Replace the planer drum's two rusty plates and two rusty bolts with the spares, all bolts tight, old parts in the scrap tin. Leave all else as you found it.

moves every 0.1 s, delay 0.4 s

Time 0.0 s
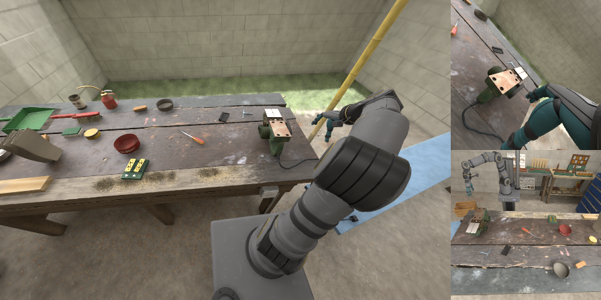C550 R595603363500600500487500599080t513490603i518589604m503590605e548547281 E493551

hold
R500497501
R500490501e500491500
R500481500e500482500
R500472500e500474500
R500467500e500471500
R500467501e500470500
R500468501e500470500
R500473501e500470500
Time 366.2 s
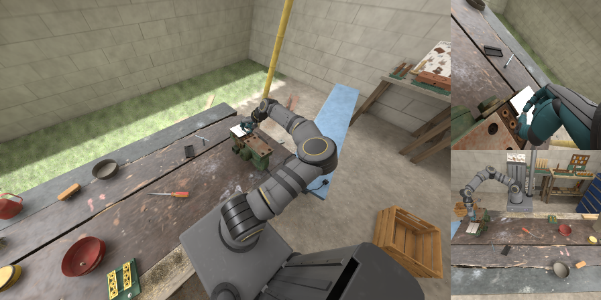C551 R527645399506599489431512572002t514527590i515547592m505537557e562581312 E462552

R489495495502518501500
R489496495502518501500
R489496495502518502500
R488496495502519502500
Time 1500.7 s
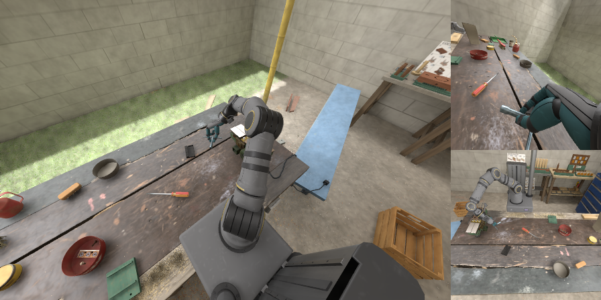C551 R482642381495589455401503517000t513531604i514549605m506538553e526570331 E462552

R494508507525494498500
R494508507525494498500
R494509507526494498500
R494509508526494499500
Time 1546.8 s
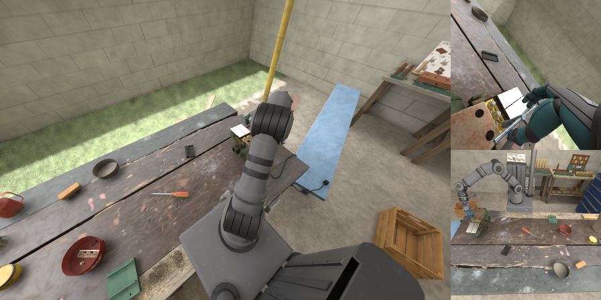C551 R535635401500600499432501573053t512506605i520572606m505572606e527560321 E462552

R499499504502564499500
R500497505502566498500e414528517
R501494505502570497500e408545524
R501491505502576496500
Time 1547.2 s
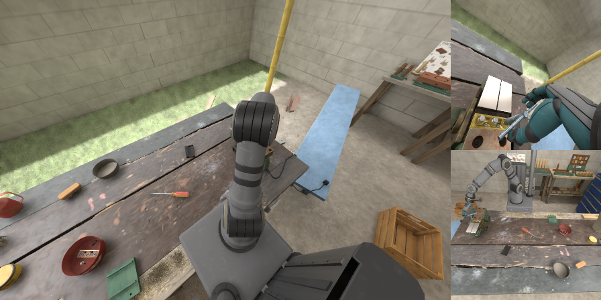C551 R536636401499600498507502600053t512506605i520572606m505572606e515552311 E462552

R500490505502581496500
R499493504501584496500
R499497503500585497500
R500500501499586498500
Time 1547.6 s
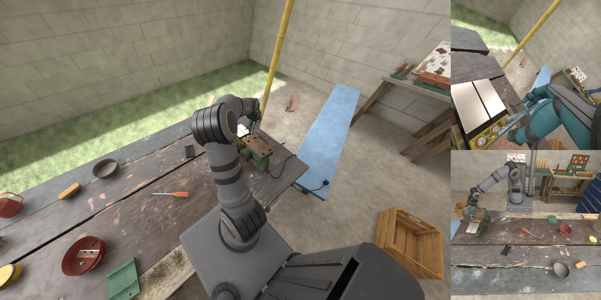C551 R537637401497600498569504573053t512506605i520572606m505572606e494557315 E462552

R500502498499577498500
R500502497498554498500
R499502497498521499500
R498499498498481500500
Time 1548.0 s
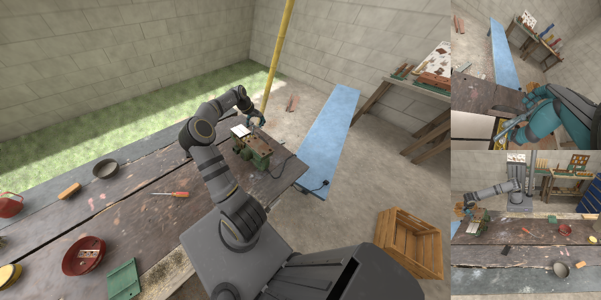C551 R537635403498600501600502495053t512506605i520572606m505572606e480577327 E462552

R498497500499449500500
R497493499499428500500e455455452
R497491498499418499500
R497490497500415498500
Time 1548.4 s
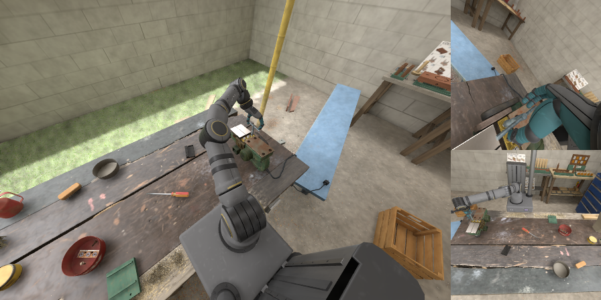C551 R537635402500600501584500446053t512506605i520572606m505572606e490590339 E462552

R497491497500414498500
R497493496500415499500
R497494497500417499500
R497492498502422499500
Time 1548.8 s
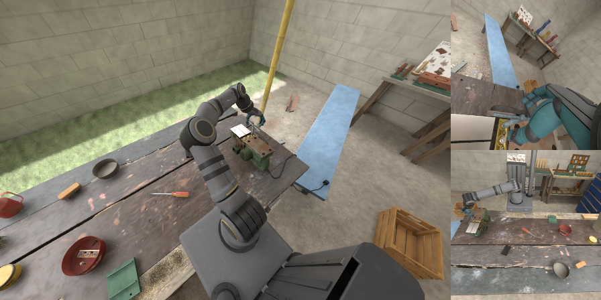C551 R537633403498600500599502512053t512506605i520572606m505572606e480579328 E462552

R498490499503427499500
R499488500504428499500
R500490500504425499500
R500492501504420500500
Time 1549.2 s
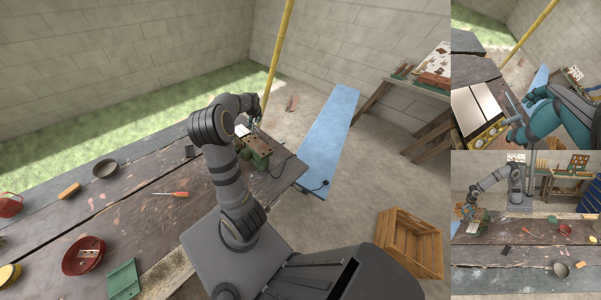C551 R536633401498600497555504583053t512506605i520572606m505572606e492557314 E462552

R501494501503416502500
R501496501503414502500
R502497500502413503500
R503501498501426502500
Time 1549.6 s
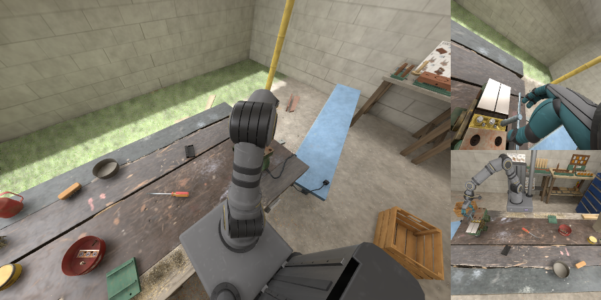C551 R536631401501600497483503599053t512506605i520572606m505572606e514551310 E462552

R503506497500450502500
R502512498
R501516499
R500516499
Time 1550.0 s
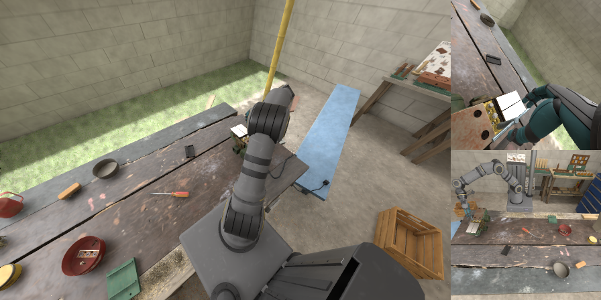C551 R535629401502600500413501550053t512506605i520572606m505572606e525560321 E462552

R500511500
hold
hold
hold
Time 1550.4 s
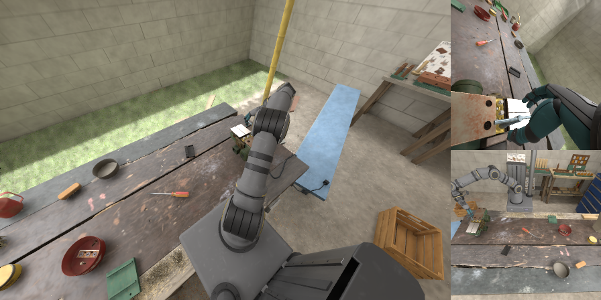C551 R536633401500600500402500520053t512506605i520572606m505572606e530569329 E462552

hold
R499500501500525500500
R498500501500550500500e480464472
R498499501500571500500
R498499500500581500500
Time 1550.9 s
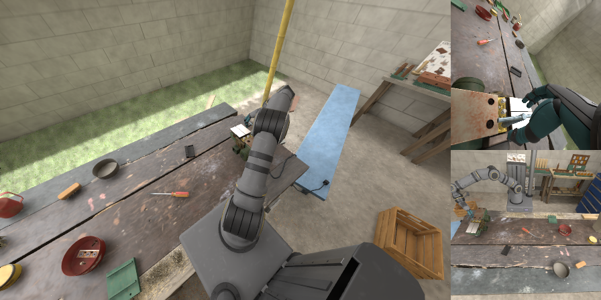C551 R536635401500600500402500519053t512506605i520572606m505572606e531570330 E462552

R499499500500583500500
R500499500501583500500
R500499501501578500500
R500499502502572500500
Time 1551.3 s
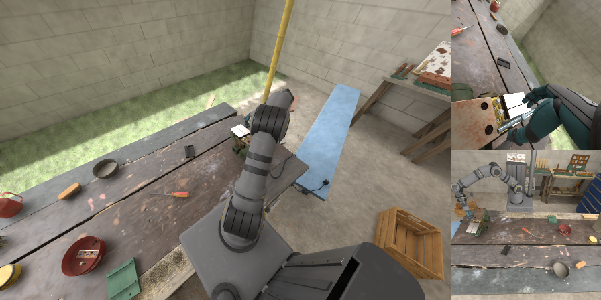C551 R536635401500600500415500553053t512506605i520572606m505572606e527562324 E462552

R499500504502568500500
R500499505502568499500e414524514
R500496505502571498500e402545523
R500492506502576496500e404564529
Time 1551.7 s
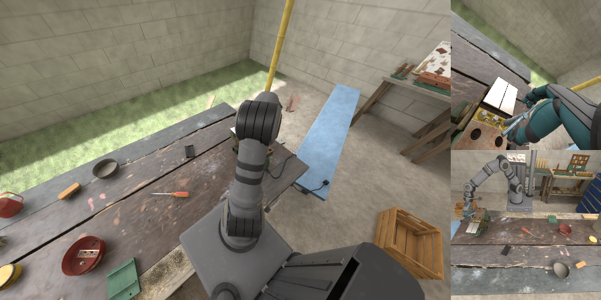C551 R536636401500600498485502599053t512506605i520572606m505572606e516552313 E462552

R499489506502580495500e424577535
R499491505501583495500
R499495503500585496500
R500499501499586497500
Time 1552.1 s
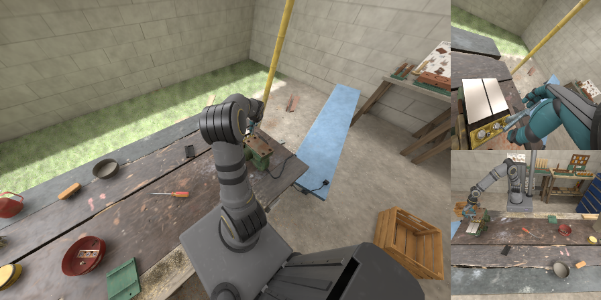C551 R536638401497600497554504584053t512506605i520572606m505572606e495557315 E462552

R500502499499584498500
R501503497498564498500
R500502496498540499500
hold
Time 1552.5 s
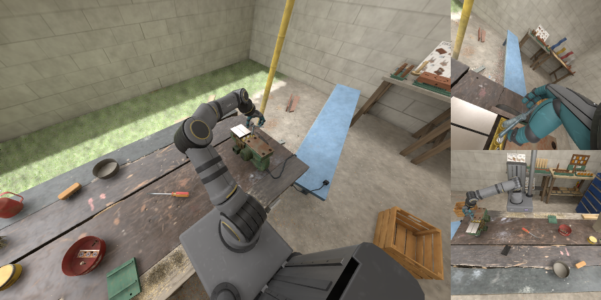C551 R537635403498600501599502516053t512506605i520572606m505572606e477578326 E462552

hold
hold
R500500500
hold
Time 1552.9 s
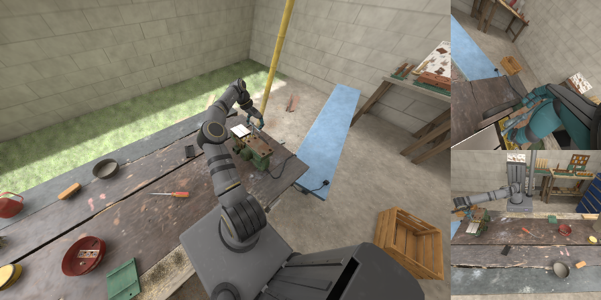C551 R537635403500600502584501446053t512506605i520572606m505572606e489591339 E462552

R500500500499497500500
R499499501500477500500
R499497501500453500500e455478471
R497494501500432500500
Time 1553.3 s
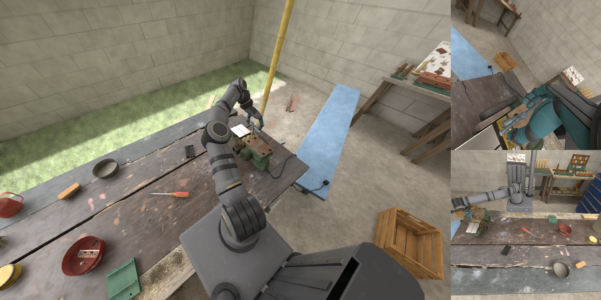C551 R537635402500600501580500441053t512506605i520572606m505572606e492592340 E462552

R497491499500421499500
R497490498500416498500
R498490497500414498500
R498492496500414498500
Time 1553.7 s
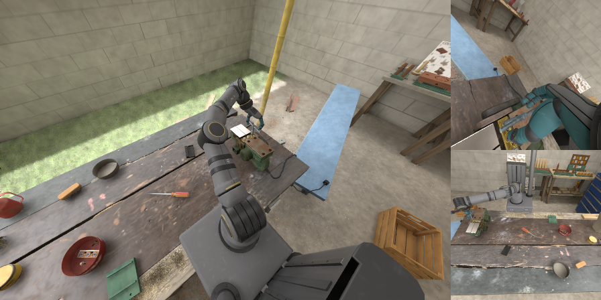C551 R537635403499600501589501455053t512506605i520572606m505572606e487590337 E462552

R498494496500414499500
R497494497501418499500
R497491498503423499500
R498488499504426499500
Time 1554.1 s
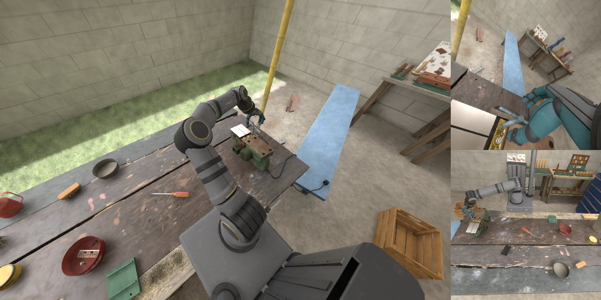C551 R537632403498600500593502536053t512506605i520572606m505572606e478573322 E462552

R499488500504425499500
R500491500504423500500e542510518
R501494501503419501500
R501496501503416502500
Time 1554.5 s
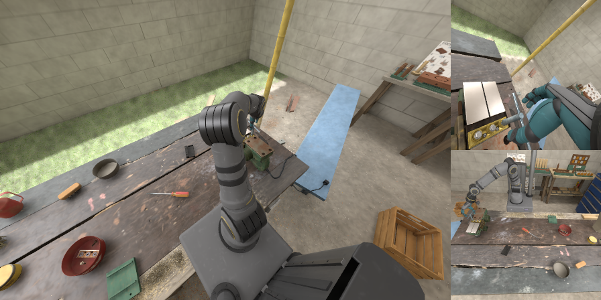C551 R536633401498600496534504594053t512506605i520572606m505572606e502553312 E462552

R502498500502414503500
R503500499501421503500
R503505498500443502500
R502510498500467502500
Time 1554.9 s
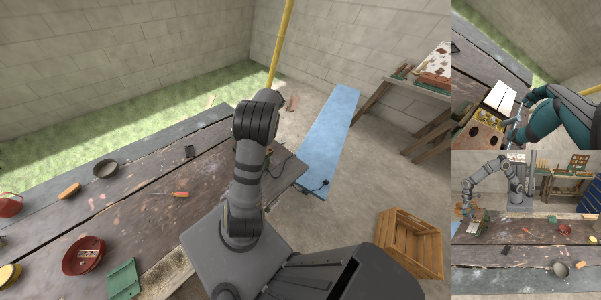C551 R536630401502600498458503591053t512506605i520572606m505572606e517553314 E462552

R501515498
R500516499500502501500
R499513500500528500500
R498507501500553500500
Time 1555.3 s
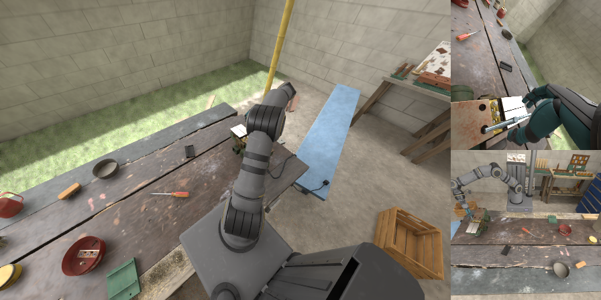C551 R536630401501600500405501531053t512506605i520572606m505572606e526566328 E462552

R497502501500572500500
R498500500500581500500
R499500500500585500500
R500500500500584500500
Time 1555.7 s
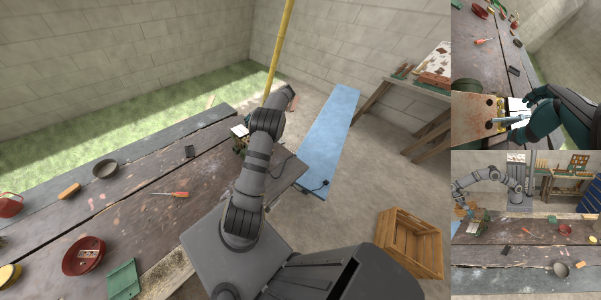C551 R536635401500600500404500526053t512506605i520572606m505572606e528569329 E462552

R500500501501579500500
R500499502502574500500e440498492
R500499504502572499500
R500497505502574498500
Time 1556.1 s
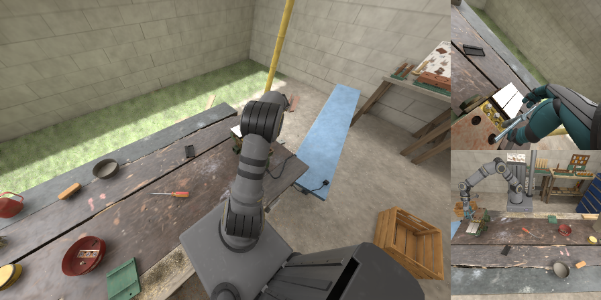C551 R536636401500600499449501586053t512506605i520572606m505572606e519556317 E462552

R500493506502578497500
R500489506503582496500
R499489506502584495500
R499493504501586496500
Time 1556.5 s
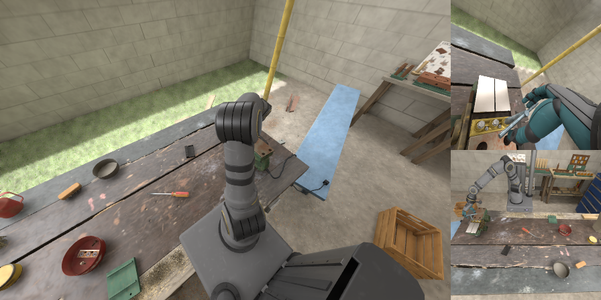C551 R536637401498600497527503596053t512506605i520572606m505572606e504553313 E462552

R499498502500586497500
R501501500499587497500
R501502497498573498500
R501502496497550498500
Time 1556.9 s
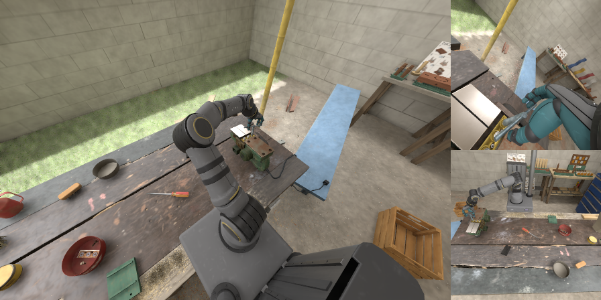C551 R537636402497600499589503545053t512506605i520572606m505572606e478572322 E462552

R500501497498513499500
R498499499498474499500e474492484
R497496500499443500500
R497492499499425500500
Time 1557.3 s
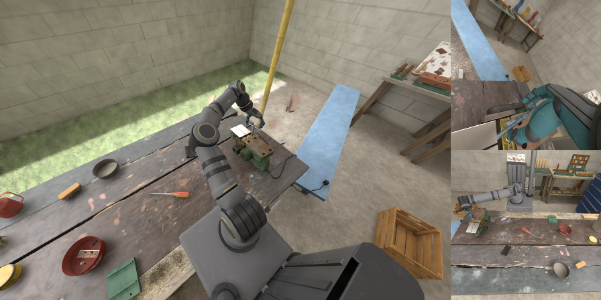C551 R537635403499600502592502461053t512506605i520572606m505572606e485590337 E462552

R497489498500417499500e465445446
R498489497500415498500e492432446
R498491496500414498500
R498493496500414498500
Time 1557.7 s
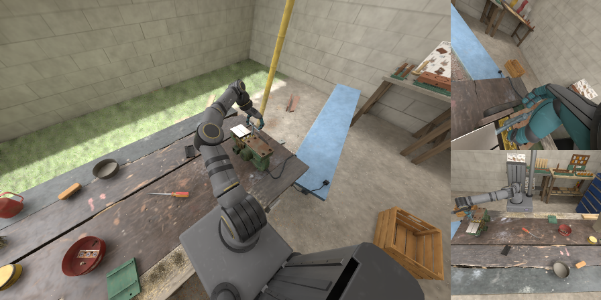C551 R537635403499600501593501464053t512506605i520572606m505572606e483590336 E462552

R498494496500416498500
R498493498502420499500
R498490499503423499500
R499488500504423499500
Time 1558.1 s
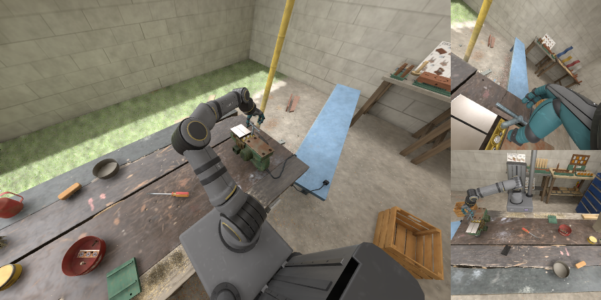C551 R537632403498600500588502548053t512506605i520572606m505572606e478571321 E462552

R499489500504420500500
R500492501504417501500
R501495501503414502500e537531542
R502497500502413503500
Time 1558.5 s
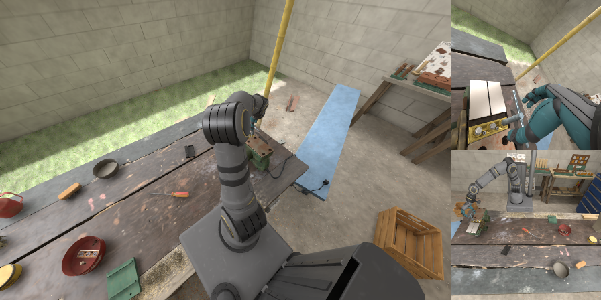C551 R536633401499600496523504597053t512506605i520572606m505572606e504553312 E462552

R503499499501417503500
R503504498500438503500
R503509498500463502500
R502514498
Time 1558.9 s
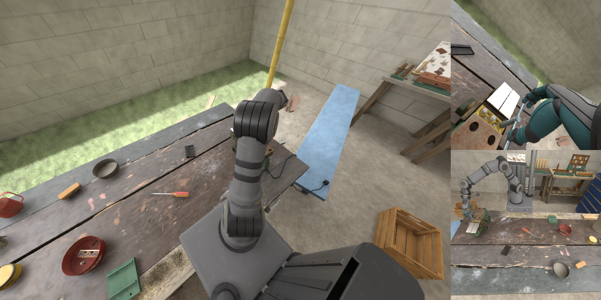C551 R535630401502600498443503582053t512506605i520572606m505572606e518555317 E462552

R500516499
R500513499
R499508500500499500500
hold
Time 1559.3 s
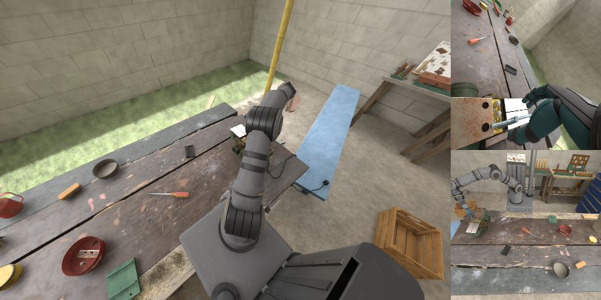C551 R536631401501600500403501525053t512506605i520572606m505572606e526568330 E462552

hold
hold
R500500500
R500500500500504500500
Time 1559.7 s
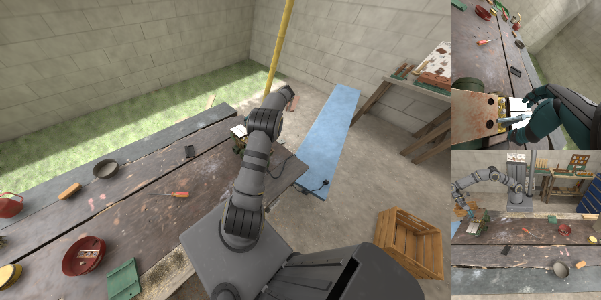C551 R536635401500600500402500520053t512506605i520572606m505572606e527571331 E462552

R499500501500525500500
R498500501500549500500
R497499501500569500500
R498499500500580500500
R499499500500584500500
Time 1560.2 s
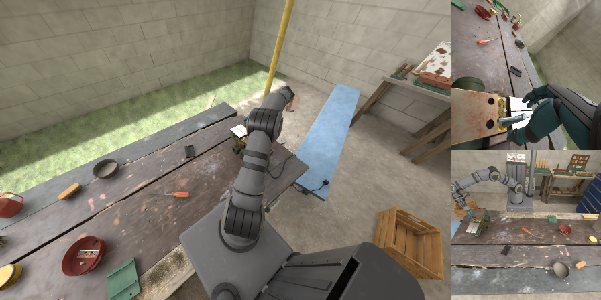C551 R536636401500600500402500521053t512506605i520572606m505572606e527571331 E462552

R500499501501585500500
R500500501501581500500e453484474
R500500502501576500500
R500500503502574499500
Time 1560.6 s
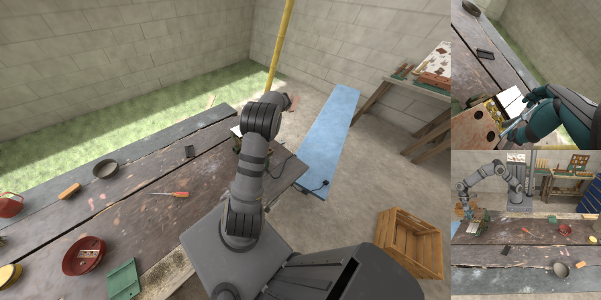C551 R536636401500600499437501578053t512506605i520572606m505572606e521560322 E462552

R500497505502575498500
R500493506502578497500
R500489506502582496500
R499490505502584495500
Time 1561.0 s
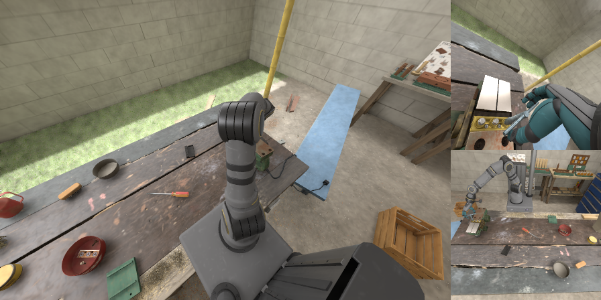C551 R536637401499600497516503599053t512506605i520572606m505572606e508553313 E462552

R499494504501586496500
R499498502500586496500
R500501500499587497500
R501502497498575498500
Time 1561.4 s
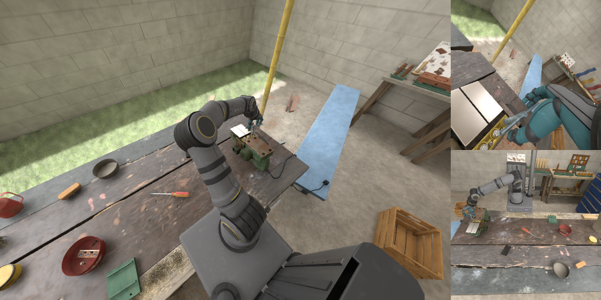C551 R537636402496600499583504556053t512506605i520572606m505572606e482567319 E462552

R502502496497552498500
R501501497498517499500e516512511
R499499498498477500500
R497496500499446500500
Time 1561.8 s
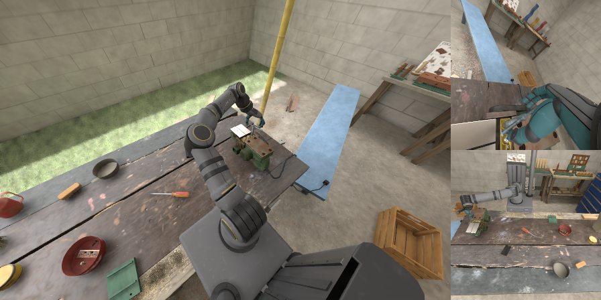C551 R537635403499600502596502471053t512506605i520572606m505572606e479588333 E462552

R496493499499426500500
R497491498499418499500
R497490497499415498500
R498491497500414498500
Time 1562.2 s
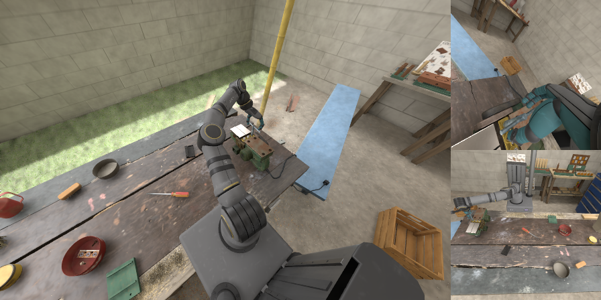C551 R537636403500600501589501455053t512506605i520572606m505572606e487594339 E462552

R498493496500414498500
R498494496501415499500e587421459
R498494497502418498500e596442468
R498491499503420499500
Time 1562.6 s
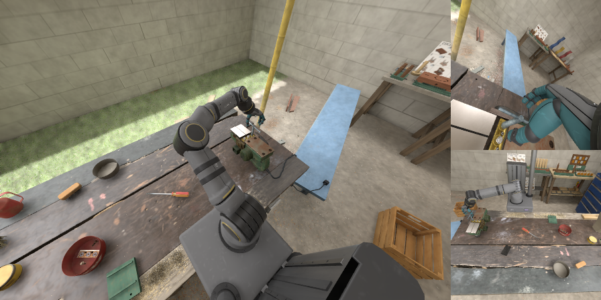C551 R537633403498600500593502535053t512506605i520572606m505572606e475580325 E462552

R498489500504419499500
R499489501504417500500
R500492501504414501500
R501495501503413502500
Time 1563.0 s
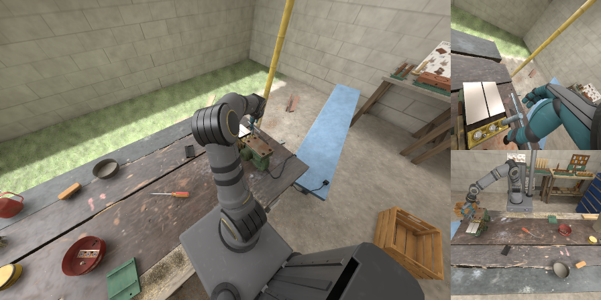C551 R536633401498600497533504594053t512506605i520572606m505572606e495556314 E462552

R502497500502412502500
R503499498501418502500
R503504497501440502500
R503509497500465502500
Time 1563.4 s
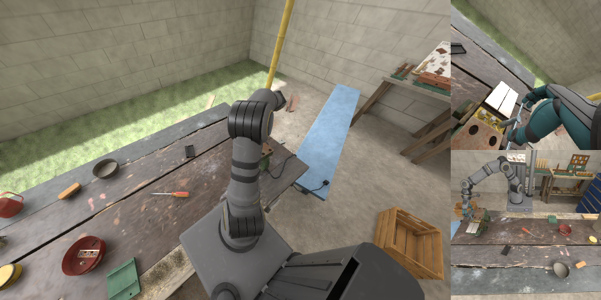C551 R535631401502600498451503587053t512506605i520572606m505572606e514554315 E462552

R501514498
R500516499500500501500
R499513501500525501500e489485490
R498508501500551500500e478467475
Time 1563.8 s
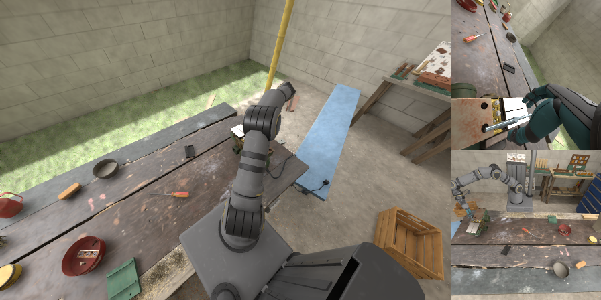C551 R536631401501600501404501527053t512506605i520572606m505572606e524566328 E462552

R498503501500571500500e469456462
R498500500500581500500
R499500500500584500500
R500500500500585500500
